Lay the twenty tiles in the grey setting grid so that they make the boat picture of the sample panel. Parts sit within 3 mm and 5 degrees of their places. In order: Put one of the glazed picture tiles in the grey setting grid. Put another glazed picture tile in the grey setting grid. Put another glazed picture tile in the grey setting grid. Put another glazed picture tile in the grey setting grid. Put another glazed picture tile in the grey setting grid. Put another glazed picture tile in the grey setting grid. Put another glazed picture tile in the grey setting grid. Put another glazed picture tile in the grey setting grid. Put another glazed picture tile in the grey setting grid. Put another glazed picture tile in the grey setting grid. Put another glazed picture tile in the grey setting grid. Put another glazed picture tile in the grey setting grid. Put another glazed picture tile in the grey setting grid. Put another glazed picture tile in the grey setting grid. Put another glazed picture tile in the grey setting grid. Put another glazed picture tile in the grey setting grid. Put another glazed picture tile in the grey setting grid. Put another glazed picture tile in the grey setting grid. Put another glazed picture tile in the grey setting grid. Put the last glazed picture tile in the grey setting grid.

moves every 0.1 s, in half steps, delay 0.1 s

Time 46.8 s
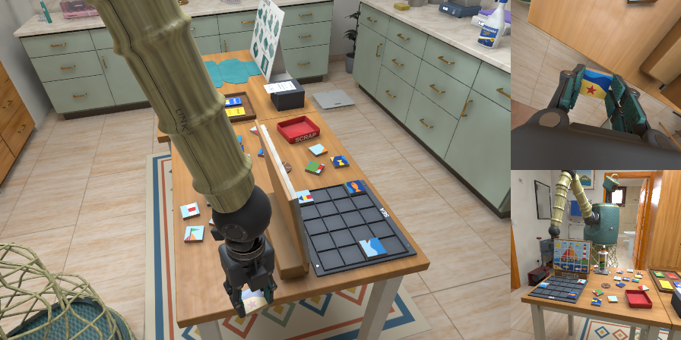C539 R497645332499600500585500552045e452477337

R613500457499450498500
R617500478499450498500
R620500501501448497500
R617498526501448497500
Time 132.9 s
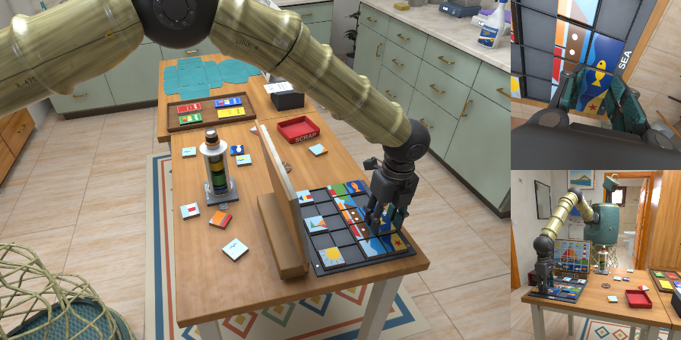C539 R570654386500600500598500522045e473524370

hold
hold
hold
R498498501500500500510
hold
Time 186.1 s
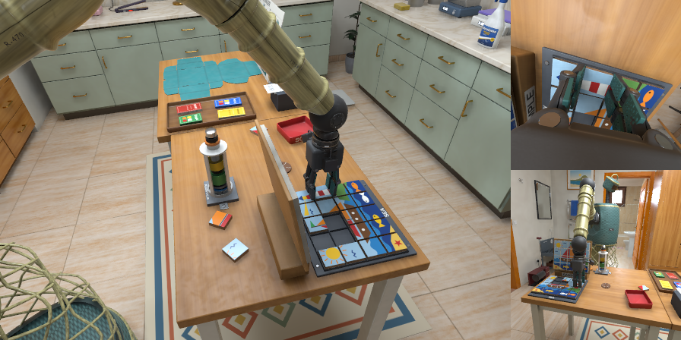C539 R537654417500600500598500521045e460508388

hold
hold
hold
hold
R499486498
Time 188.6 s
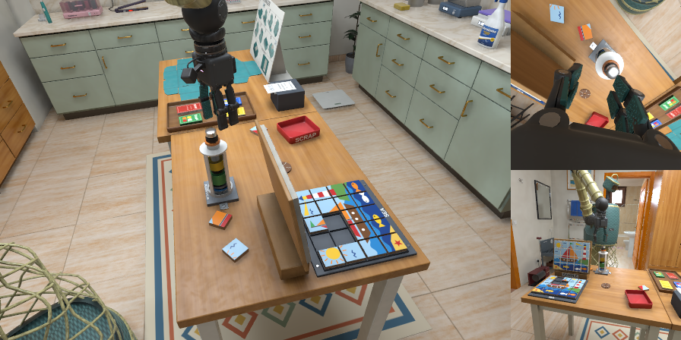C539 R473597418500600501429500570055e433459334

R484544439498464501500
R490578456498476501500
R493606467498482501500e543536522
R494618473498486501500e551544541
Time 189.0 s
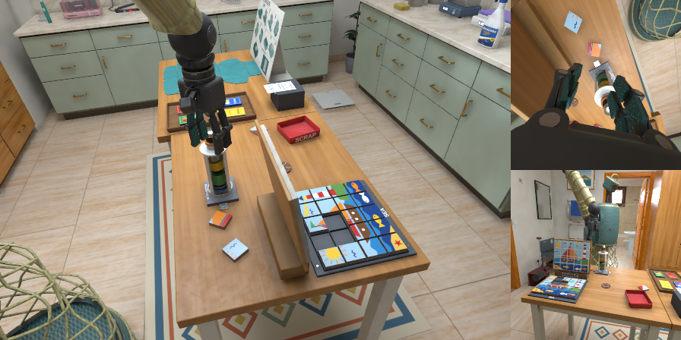C539 R470610406500600500414500550055e440465331

R494620473500488500500e549546554
R494618473500490500500e547546565
R495612477500492500500e541548571
R495596482502494499500e533544569
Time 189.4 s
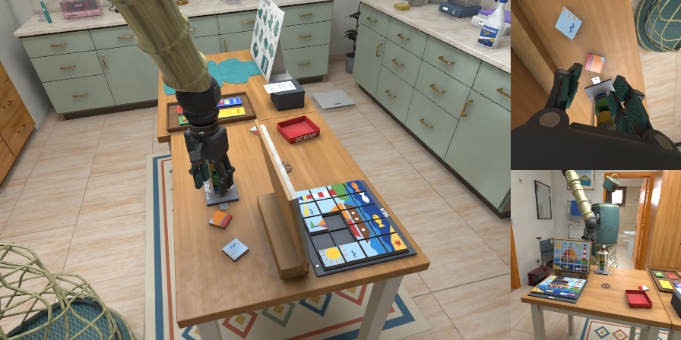C539 R469636400499600500409500542055e451476344

R497578488502496499500e526538562
R497550492e516526547
R498530497499498498500e508518531
R500512500e503508515
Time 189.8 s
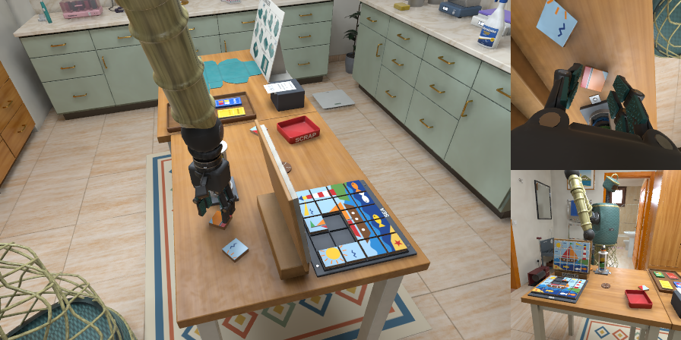C539 R468651397500600500408500540055e455482354

Re501502504
hold
hold
hold
R502498503
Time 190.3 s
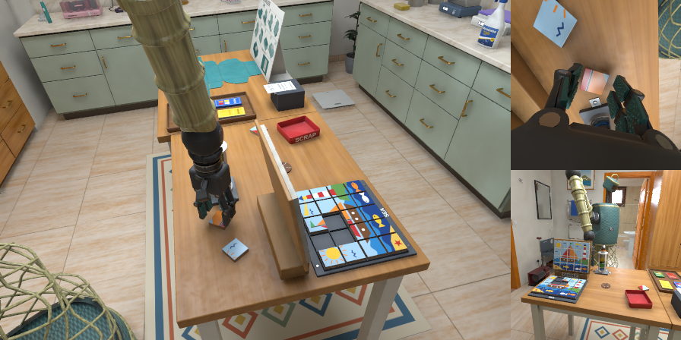C539 R468652397500600500408500539055e455483355

R506500506
R506500506
hold
hold
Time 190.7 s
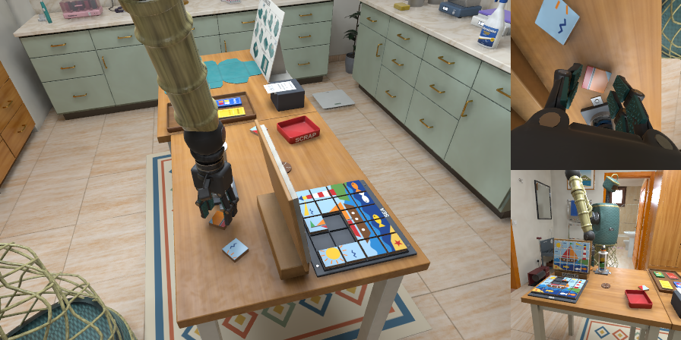C539 R470652398500600500408500539055e456483354

hold
hold
hold
R498506501
R498514501
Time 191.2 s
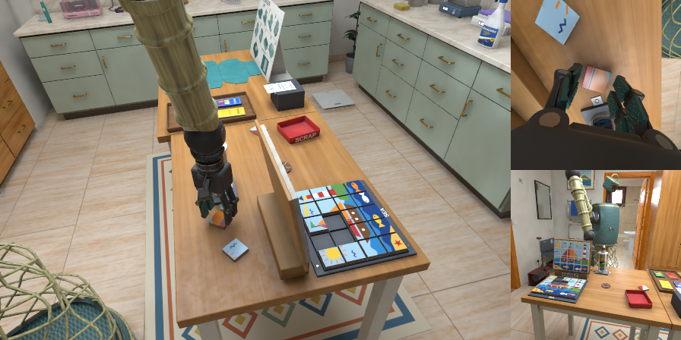C539 R469653398500600500408500539055e456483355

R498520501
R498522501
R498516501
R500508500
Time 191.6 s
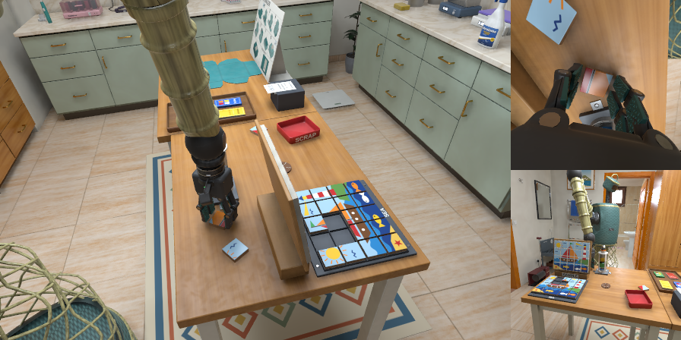C539 R469657398500600500408500539055e457486359

hold
hold
R498500501500500500475
hold
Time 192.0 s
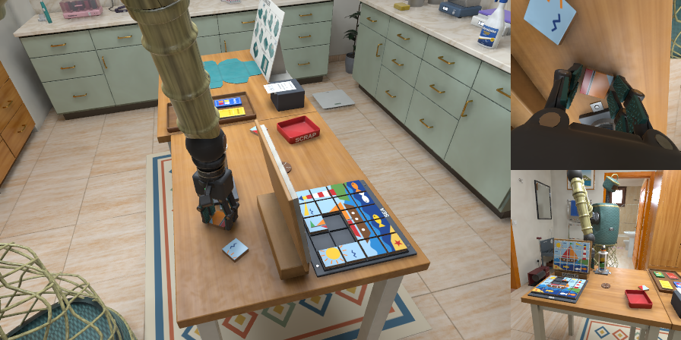C539 R469658398500600500408500539053e457486360

hold
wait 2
R500498500
hold
hold
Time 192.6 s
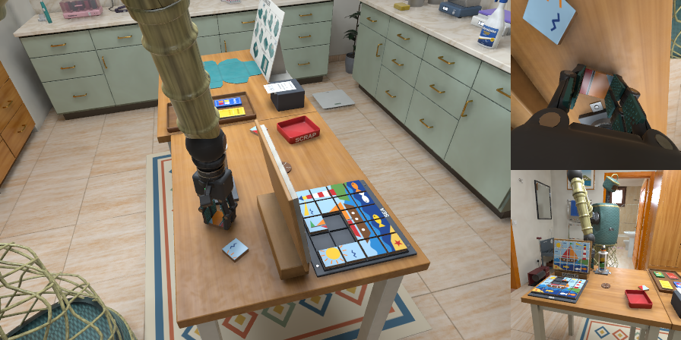C539 R469657398500600500408500539045e457486359

hold
R498486501
R500468500
R502440496
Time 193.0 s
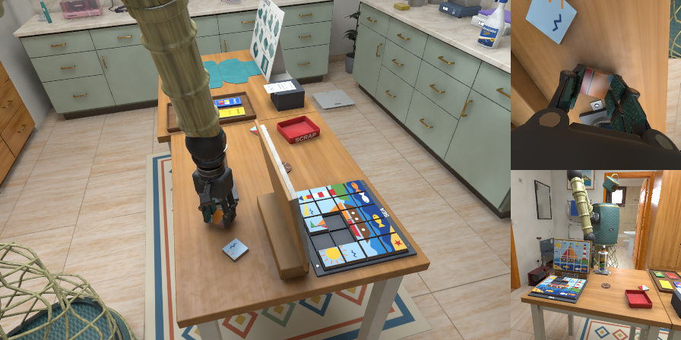C539 R470653398500600500408500539045e456484357

R507414496500502500500
R516394492500506500500e471452390
R524384489500506500500
R527382487501506502500
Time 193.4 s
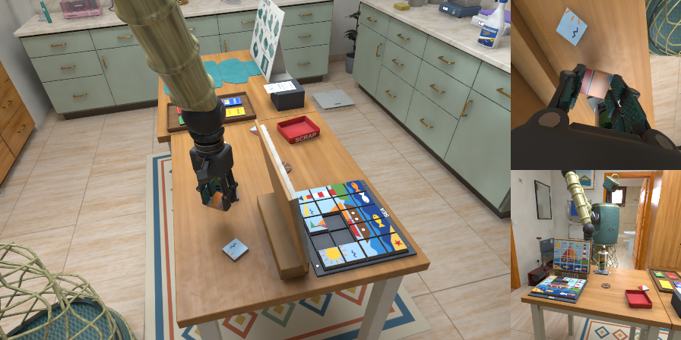C539 R473633396501600500409500542045e449474335

R528378489498508501500e453462402
R529378490498510501500e453466416
R529378490498510501500e450468427
R531380492500510500500e453472440
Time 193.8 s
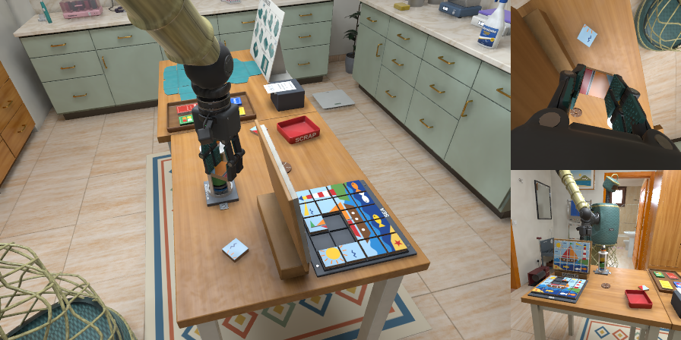C539 R479606394500600500412500548045e439466316

R533384493499512498500e457474452
R542404492498518501500
R555434493498522501500
R582462494500534500500
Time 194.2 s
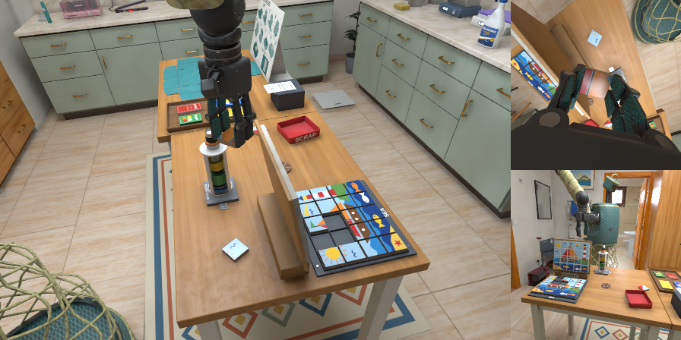C539 R488586392500600500419500559045e432462308

R604484494500544500500e521510536
R614496499499550498500e534518549
R612506503499550498500
R594524505499542498500
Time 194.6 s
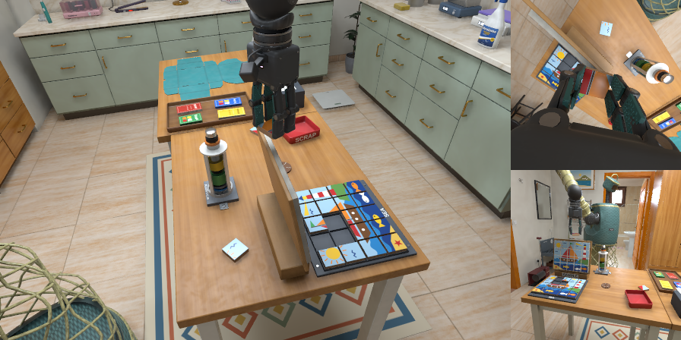C539 R512584391499600500444499583045e439466317

R575546506499534498500
R561576506501526497500
R553602504501522497500e554552543
R549616502501518497500e560562540
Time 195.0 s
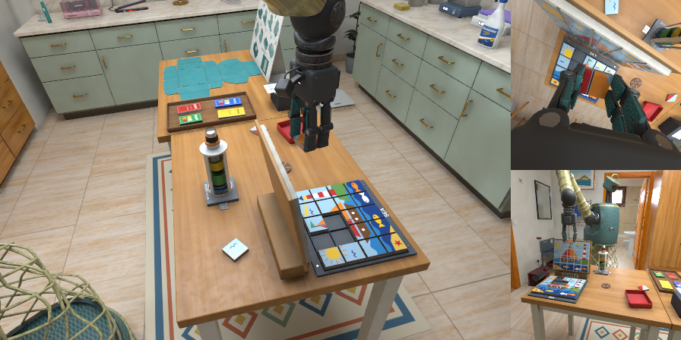C539 R526599392499600500463500593045e449475328

R544618502501514497500e557566539
R540620503501512497500e555572540
R537618502501512497500e553574537
R536618500502510499500
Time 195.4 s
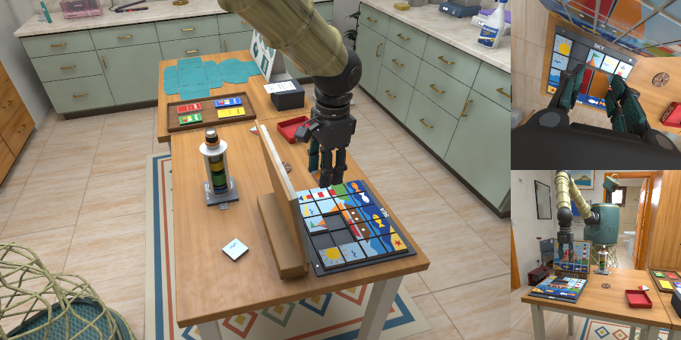C539 R536625393500600500473500596045e462490337

R533614500502508499500
R525600498501506497500
R514580500501504497500
R506550501
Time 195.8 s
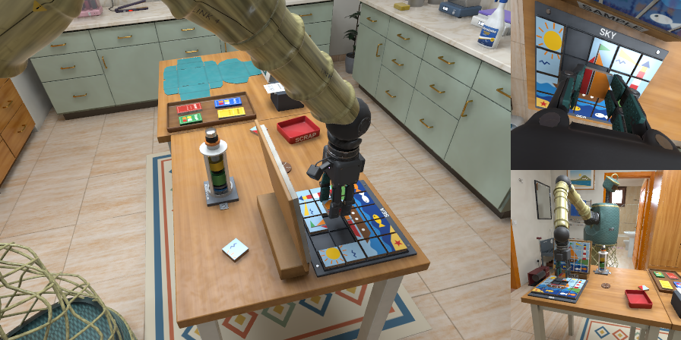C539 R542647392500600500478500598045e470505344

R500528500
R498514501
R498506501500500500500
hold
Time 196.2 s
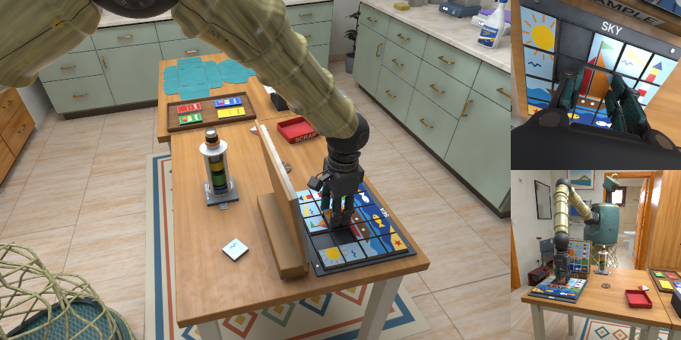C539 R542651392500600500478500598045e471508345

hold
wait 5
R500502500
R500504500
R500508500
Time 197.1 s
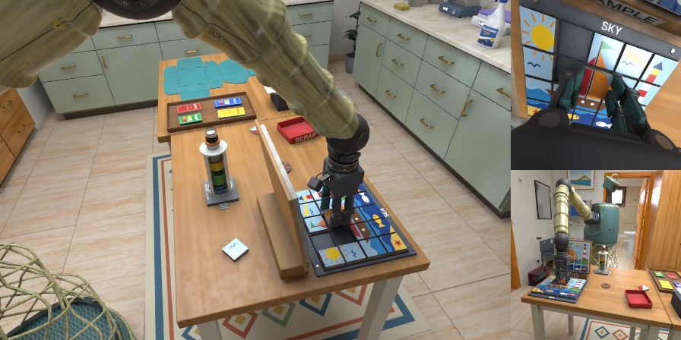C539 R542652392500600500478500598045e471508345

R498508501
R498506501
R498504501
R498502501
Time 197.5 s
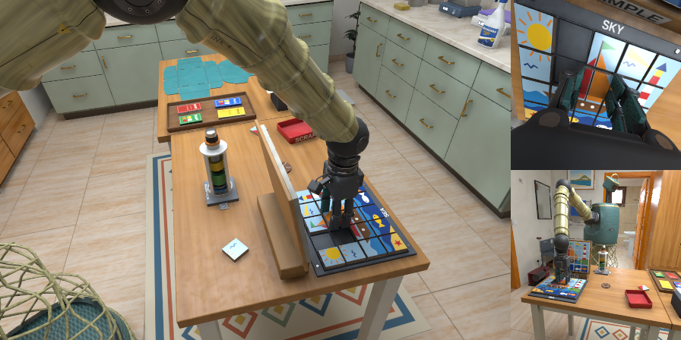C539 R542654392500600500478500598045e472510345

hold
hold
R500498500500500500510
hold
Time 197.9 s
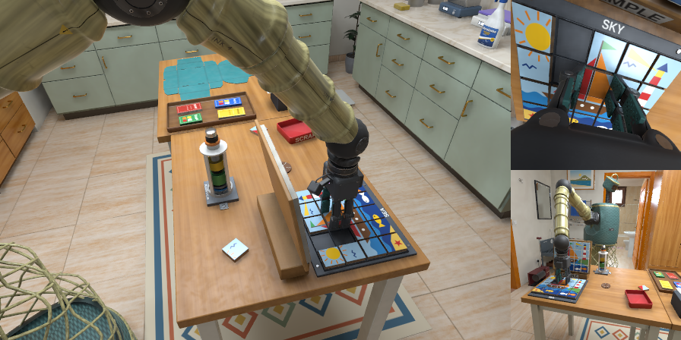C539 R542654392500600500478500598047e472510345

hold
hold
hold
hold
R498484501e497492492
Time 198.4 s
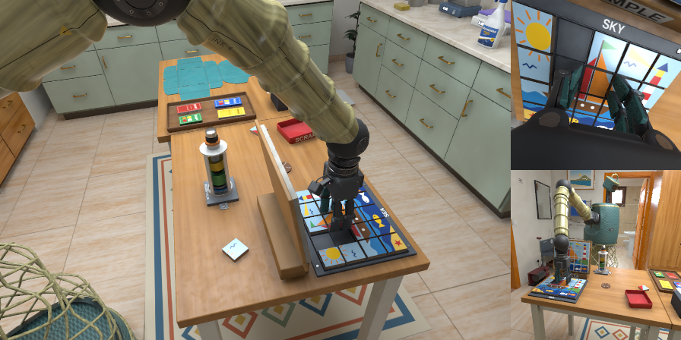C539 R542654392500600500478500598055e472510345

R498466501e491480487
R494436499e482460483
R489412498e473442477
R476390496500498500500e461426470
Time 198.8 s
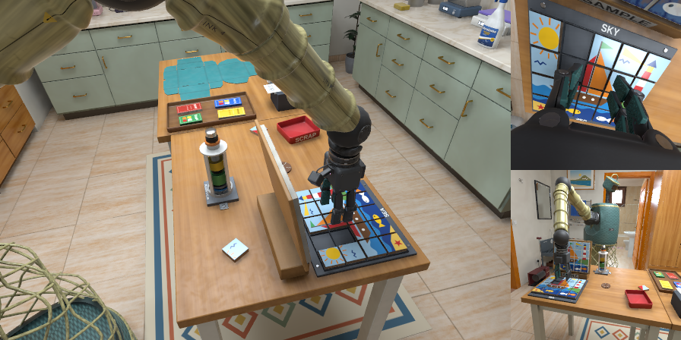C539 R542642392500600500478500598055e468502341

R464382492500494500500e453418464
R458376491498492501500e448416460
R460376493498492501500e446420461
R455378493498490501500e442424459
